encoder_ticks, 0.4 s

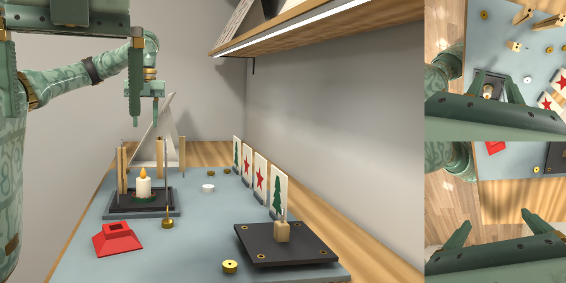R joints 137 65 -88 117 -118 149 -102, 362 -301 292, -1 1 -100, 98 18 -1, 110. L joints 125 64 -94 118 -115 125 -78, 412 287 197, 0 -1 -100, 100 -1 0, 43. Torso joints 276. Base. Camera 447 -678 322, 16 97 -18, 99 -16 2
3609,2784,1049,3375,700,3748,886,110,3470,2772,981,3395,743,3471,1160,43,276,0,0,2048

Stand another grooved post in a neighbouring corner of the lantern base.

3610,2784,1049,3375,700,3749,886,110,3434,2818,927,3306,688,3424,1038,43,276,0,0,2048
